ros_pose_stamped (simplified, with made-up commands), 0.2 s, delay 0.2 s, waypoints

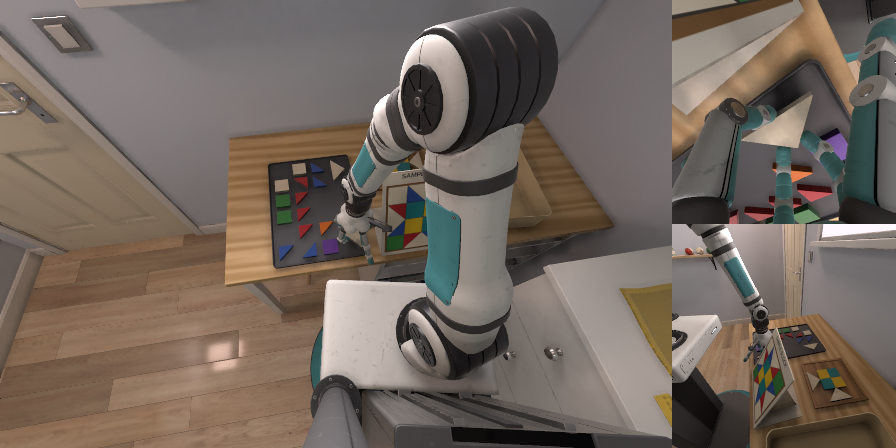R 378 149 38, 0 0 -100, -19 98 0, 38, tips 0 -27 147, 108 -35 134, 16 22 147, -16 21 147, -106 -35 135. Base. Camera 5 190 818, 46 2 -89, 4 -100 0
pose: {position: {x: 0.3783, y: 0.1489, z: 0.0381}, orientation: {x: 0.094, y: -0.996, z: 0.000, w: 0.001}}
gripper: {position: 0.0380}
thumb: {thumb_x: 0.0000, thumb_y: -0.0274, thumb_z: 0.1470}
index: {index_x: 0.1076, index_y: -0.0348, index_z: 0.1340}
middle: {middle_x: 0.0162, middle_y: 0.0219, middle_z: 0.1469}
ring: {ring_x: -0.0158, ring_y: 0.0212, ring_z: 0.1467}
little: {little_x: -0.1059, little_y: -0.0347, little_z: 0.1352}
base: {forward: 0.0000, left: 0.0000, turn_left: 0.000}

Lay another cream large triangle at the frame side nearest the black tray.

pose: {position: {x: 0.4142, y: 0.1582, z: 0.0564}, orientation: {x: -0.099, y: -0.995, z: 0.001, w: 0.001}}
gripper: {position: 0.0226}
thumb: {thumb_x: 0.0000, thumb_y: -0.0249, thumb_z: 0.1467}
index: {index_x: 0.1104, index_y: -0.0357, index_z: 0.1314}
middle: {middle_x: 0.0141, middle_y: 0.0201, middle_z: 0.1466}
ring: {ring_x: -0.0139, ring_y: 0.0195, ring_z: 0.1463}
little: {little_x: -0.1099, little_y: -0.0357, little_z: 0.1322}
base: {forward: 0.0002, left: -0.0005, turn_left: 0.000}
